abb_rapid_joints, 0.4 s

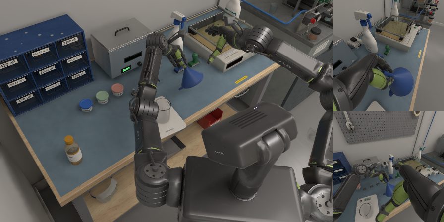R joints 116 18 -85 82 -96 57 -98, 555 96 388, 5 62 -78, 99 5 11, 96, tips 15 -34 108, 21 128 109, 4 128 110, -13 129 106, -30 124 85. L joints 75 15 -21 44 52 -81 23, 699 166 179, -12 -57 -81, -99 -2 16, 10, tips 15 -32 124, 21 -57 126, 3 -57 126, -13 -52 121, -27 -53 109. Torso joints 442. Camera -297 184 1004, 65 3 -76, 10 -99 5
T_ROB_R: MoveAbsJ [115.7,17.6,-85.0,81.7,-95.6,56.5,-98.3], vmax, fine, tool0;
T_ROB_R: g_MoveTo 96.0;
T_ROB_R: Set_thumb [14.9,-34.5,108.2];
T_ROB_R: Set_index [20.8,127.7,109.0];
T_ROB_R: Set_middle [4.1,128.4,110.1];
T_ROB_R: Set_ring [-12.6,128.9,106.1];
T_ROB_R: Set_little [-30.3,123.9,84.8];
T_ROB_L: MoveAbsJ [75.0,15.0,-21.0,44.1,51.5,-81.3,22.8], vmax, fine, tool0;
T_ROB_L: g_MoveTo 9.7;
T_ROB_L: Set_thumb [15.2,-32.3,123.7];
T_ROB_L: Set_index [21.3,-57.0,125.5];
T_ROB_L: Set_middle [3.3,-57.0,125.6];
T_ROB_L: Set_ring [-12.7,-51.7,121.1];
T_ROB_L: Set_little [-27.2,-53.4,109.5];
Set_torso [442.1];

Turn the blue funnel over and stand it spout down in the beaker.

T_ROB_R: MoveAbsJ [109.7,14.1,-81.4,69.8,-95.1,45.8,-104.1], vmax, fine, tool0;
T_ROB_R: Set_thumb [15.0,-34.4,108.6];
T_ROB_R: Set_index [20.9,128.3,109.2];
T_ROB_R: Set_middle [4.0,128.6,110.3];
T_ROB_R: Set_ring [-12.7,128.8,106.2];
T_ROB_R: Set_little [-29.8,124.1,84.8];
T_ROB_L: MoveAbsJ [73.4,17.0,-11.9,42.8,60.6,-84.3,25.2], vmax, fine, tool0;
T_ROB_L: g_MoveTo 0.0;
T_ROB_L: Set_thumb [15.2,-40.0,121.4];
T_ROB_L: Set_index [20.8,-52.3,124.0];
T_ROB_L: Set_middle [3.7,-53.2,124.0];
T_ROB_L: Set_little [-27.1,-53.3,109.5];
